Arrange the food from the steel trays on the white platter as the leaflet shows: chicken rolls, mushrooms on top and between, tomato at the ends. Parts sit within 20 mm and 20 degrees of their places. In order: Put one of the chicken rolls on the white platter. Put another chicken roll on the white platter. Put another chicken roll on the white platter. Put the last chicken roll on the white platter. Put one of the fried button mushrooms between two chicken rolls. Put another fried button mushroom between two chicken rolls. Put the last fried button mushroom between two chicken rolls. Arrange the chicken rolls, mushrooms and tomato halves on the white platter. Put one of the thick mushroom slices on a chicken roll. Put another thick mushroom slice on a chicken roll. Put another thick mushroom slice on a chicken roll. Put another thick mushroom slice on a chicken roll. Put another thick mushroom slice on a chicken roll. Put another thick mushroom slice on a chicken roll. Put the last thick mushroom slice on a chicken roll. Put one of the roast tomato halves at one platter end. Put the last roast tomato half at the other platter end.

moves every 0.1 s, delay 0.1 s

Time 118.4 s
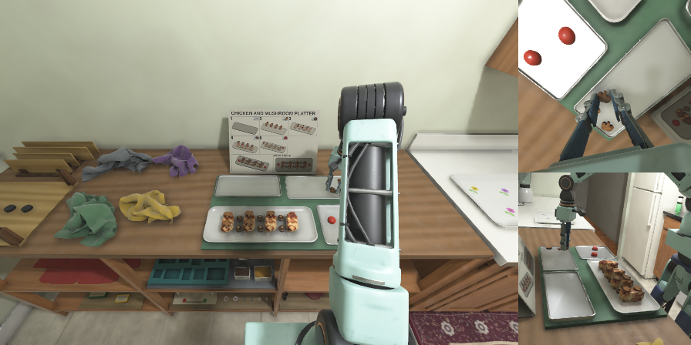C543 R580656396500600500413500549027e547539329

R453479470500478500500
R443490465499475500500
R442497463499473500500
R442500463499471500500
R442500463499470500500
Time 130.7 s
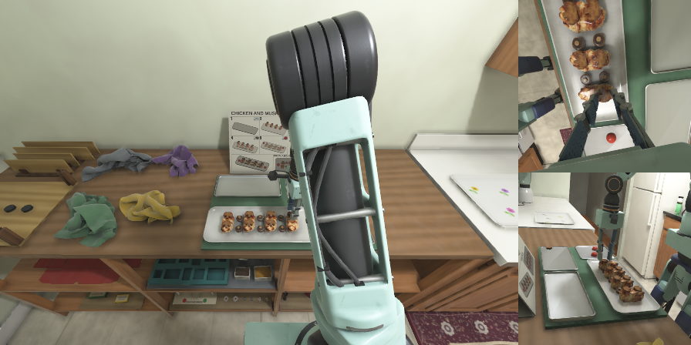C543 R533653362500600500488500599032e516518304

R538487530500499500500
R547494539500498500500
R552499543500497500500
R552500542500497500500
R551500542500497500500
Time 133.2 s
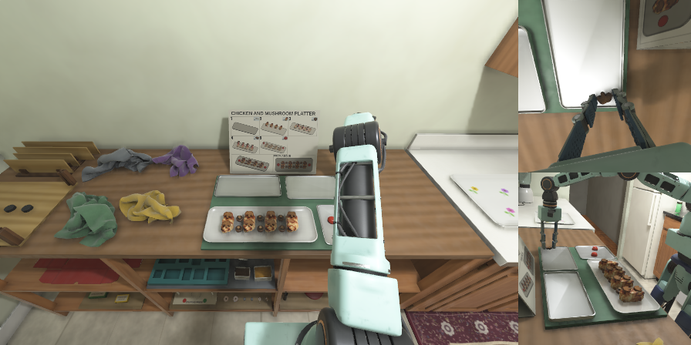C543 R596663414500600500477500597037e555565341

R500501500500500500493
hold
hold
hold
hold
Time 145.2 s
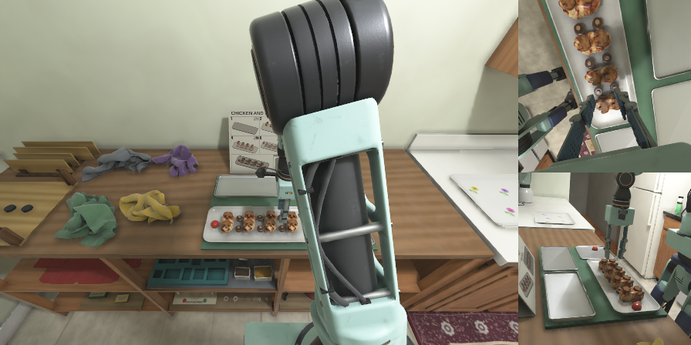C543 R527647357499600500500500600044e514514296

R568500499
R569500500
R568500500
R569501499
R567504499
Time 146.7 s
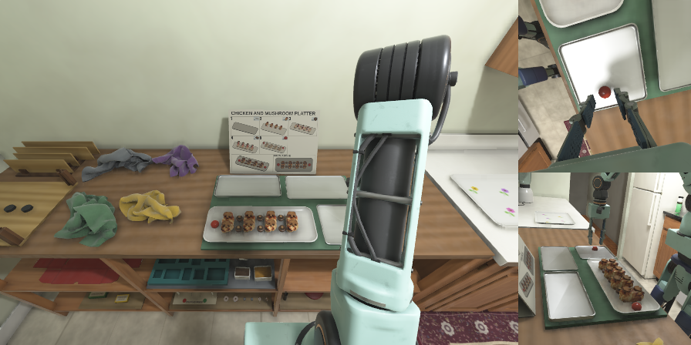C543 R593656356500600500500500600044e545524315

R500517500
R500512499
R500507499
R500505500
R500502500
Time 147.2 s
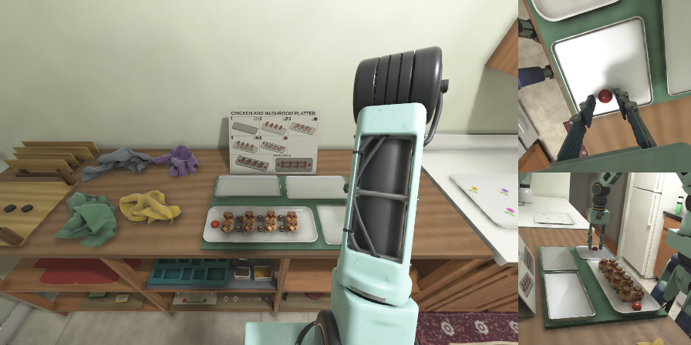C543 R593663355500600500500500600044e547527319

hold
R500499500501500500483
hold
hold
hold
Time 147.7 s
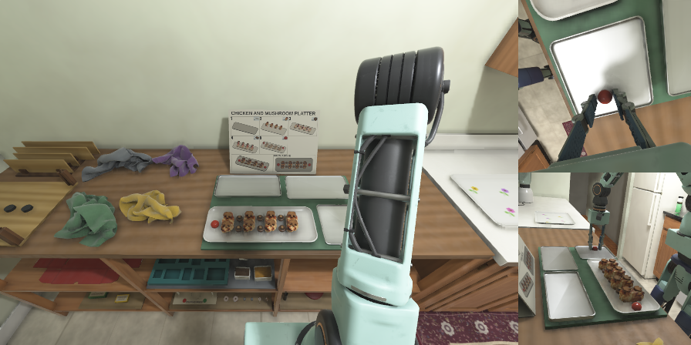C543 R593663356500600500500500600032e547527319

hold
hold
R500493500e494498499
R498485500
R487479500
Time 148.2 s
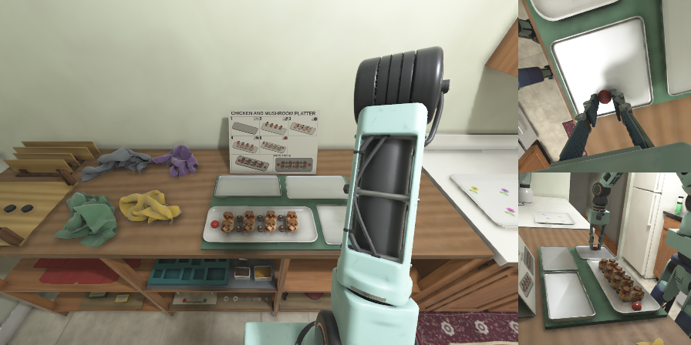C543 R593662355500600500500500600029e546527318

R474479501
R457485503
R445493503
R439498503499500500500
R440500503
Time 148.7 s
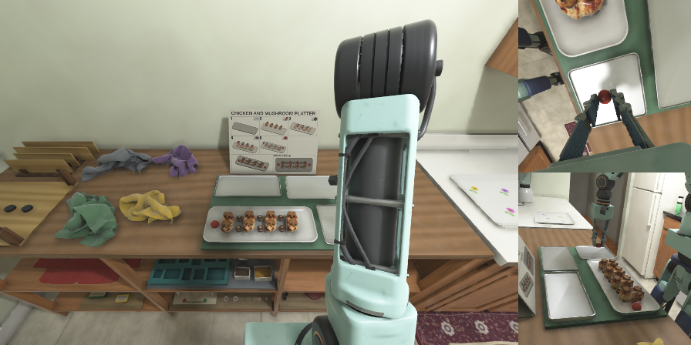C543 R576654356500600501500499600029e535520311

R443502502
R448504502
R463508502
R479510501
R492506501
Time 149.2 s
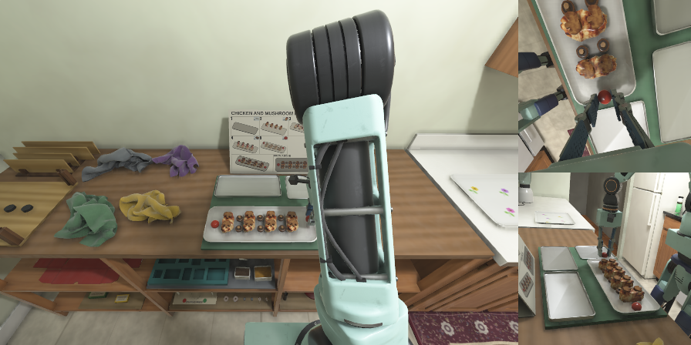C543 R548655358501600500500500600029e521518307

hold
R500500500
hold
R500501500
R500507500
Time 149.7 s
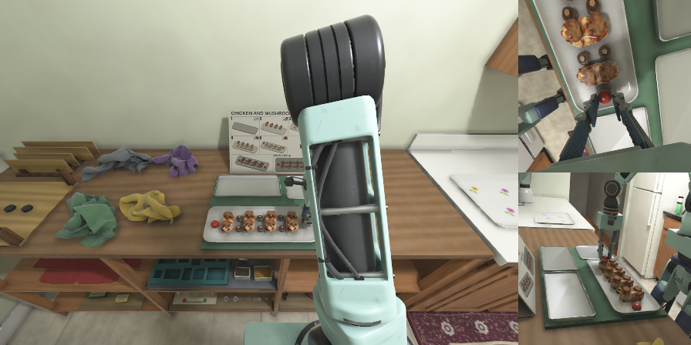C543 R546657358500600500500500600029e520519308

R500514500
R500514500
R500509500
R500505500
R500503500500500500512
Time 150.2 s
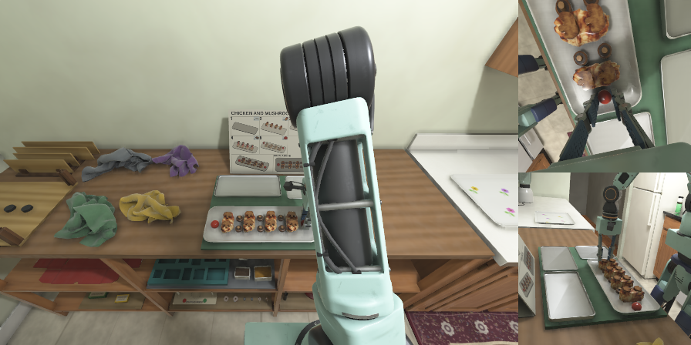C543 R546662358500600500500500600029e520522311

hold
hold
hold
hold
hold
R500479500
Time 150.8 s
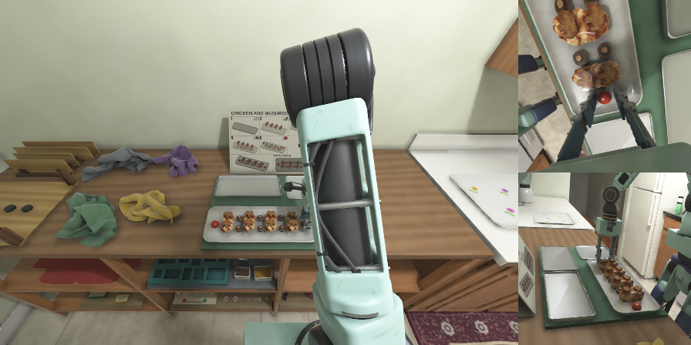C543 R546663358500600500500500600041e521522312

R499459500500498500540
R493450500500485500540
R486452501500470500540
R477461502500462500540
R468471502499459500540
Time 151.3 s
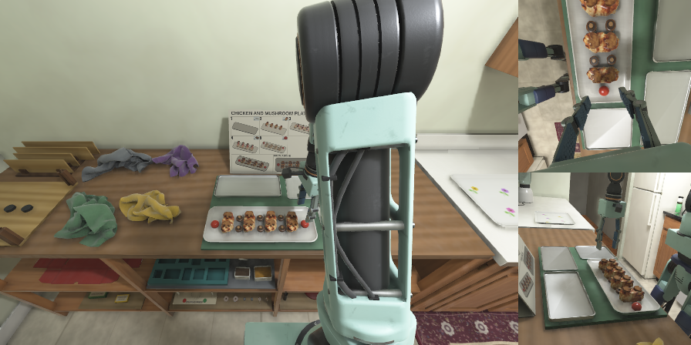C543 R541642358500600501471499596072e522513298

R463480502499459499540
R461486503500459499540
R460489503500459500530
R459490503499460501500
R458490503499462500500
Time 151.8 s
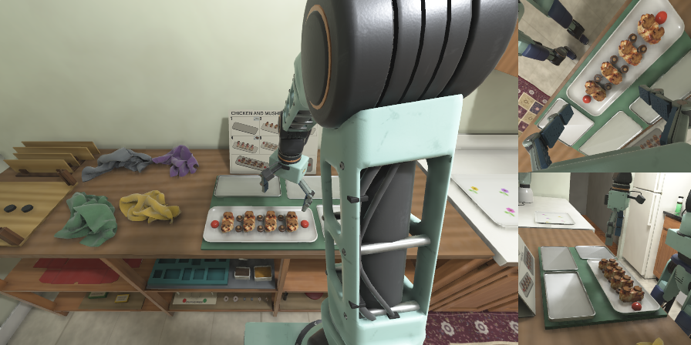C543 R521632360500600500412500548138e522509289

R458491503500465500500
R466493502500474501500
R476495502500484501500
R488497501500493501500
hold
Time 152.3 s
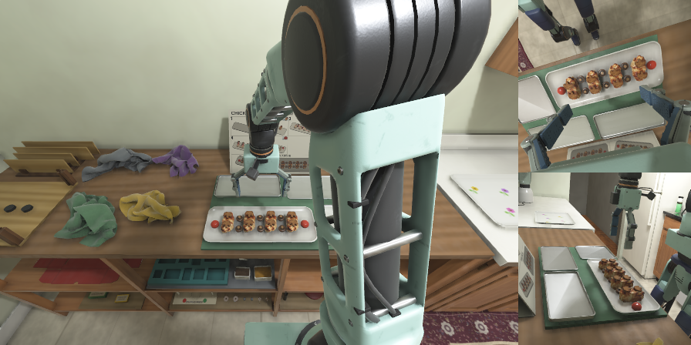C543 R503628361500600500400500500137e519510289

hold
hold
R500500500500500500500
hold
hold
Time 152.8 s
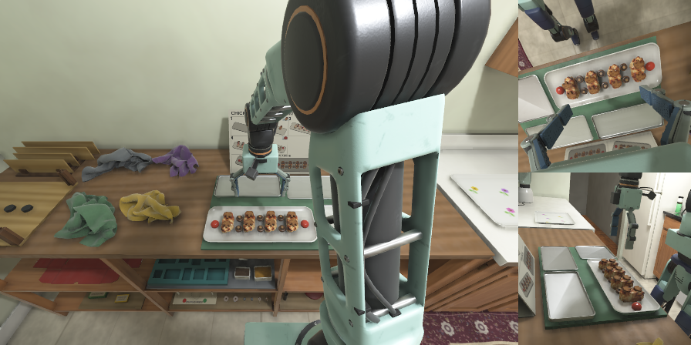C543 R503628361500600500400500500137e519510289

hold
hold
hold
hold
hold
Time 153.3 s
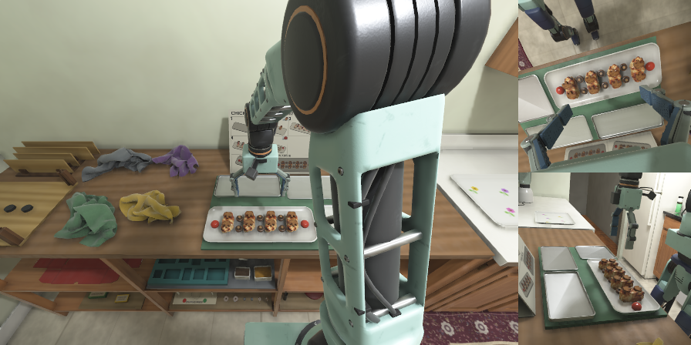C543 R503628361500600500400500500137e519510289

done
